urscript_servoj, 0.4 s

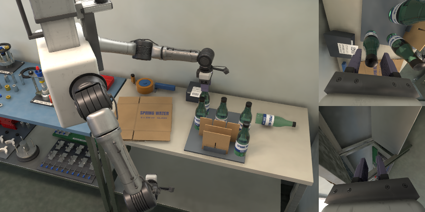R joints 12 38 -84 75 26 14 88, 256 -135 726, 34 75 -57, -23 -52 -82, 24. L joints 63 10 -63 58 56 -89 0, 653 69 1066, 5 -5 -100, -65 -76 0, 51. Torso joints 537. Base. Camera -27 -1029 2039, 27 71 -66, 93 -37 -3
servoj([0.2060, 0.6564, -1.4591, 1.3162, 0.4561, 0.2392, 1.5376]) # right
rq_move(190) # right
servoj([1.1025, 0.1700, -1.0945, 1.0107, 0.9815, -1.5543, 0.0081]) # left
rq_move(118) # left
set_torso([0.537])
set_base([0.000, 0.000, 0.0000])

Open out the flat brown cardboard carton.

servoj([0.2064, 0.6537, -1.4625, 1.3091, 0.4608, 0.2442, 1.5336]) # right
servoj([1.1076, 0.1747, -1.1130, 1.0113, 0.9967, -1.5440, 0.0133]) # left
set_torso([0.572])
set_base([0.000, 0.000, -0.0001])
